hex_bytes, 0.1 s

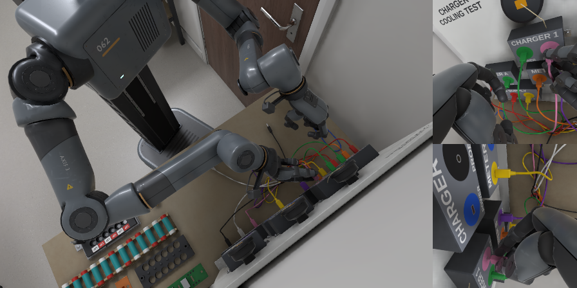R 190 671 142, 99 6 -9, -5 100 7, 2, tips 15 37 124, 24 55 126, 6 56 125, -14 42 57. L 184 668 262, -5 99 -16, -94 1 34, 14, tips 17 -25 107, 26 -68 109, 6 -44 75, -13 -40 66. Base. Camera 911, -7 94 33, 100 8 0

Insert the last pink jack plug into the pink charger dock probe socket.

8337E7826800800800FFF81083E7BD8007D87E68007DD7E6800800800800800800800800800DA0800800800800800800800800800800800800800800800
